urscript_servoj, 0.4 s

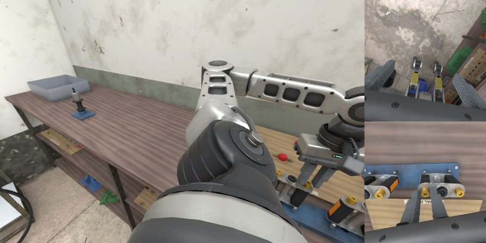R joints 119 79 58 127 83 89 66, -183 -403 136, 0 0 -100, 100 -7 0, 20. L joints 136 21 -114 76 -48 97 -132, 452 109 357, 0 0 -100, 0 -100 0, 110. Torso joints 411. Base. Head -74 32. Camera 64 -86 457, 23 -82 -52, -96 -27 0
servoj([2.0690, 1.3704, 1.0200, 2.2208, 1.4569, 1.5611, 1.1603]) # right
rq_move(210) # right
servoj([2.3792, 0.3653, -1.9819, 1.3218, -0.8368, 1.6987, -2.2956]) # left
rq_move(0) # left
set_torso([0.411])
set_base([0.000, 0.000, 0.0000])
set_head([-1.2990, 0.5499])

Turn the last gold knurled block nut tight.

servoj([2.0830, 1.3685, 1.0080, 2.2211, 1.4559, 1.5578, 0.2773]) # right
set_base([0.000, 0.000, -0.0001])
set_head([-1.2972, 0.5499])
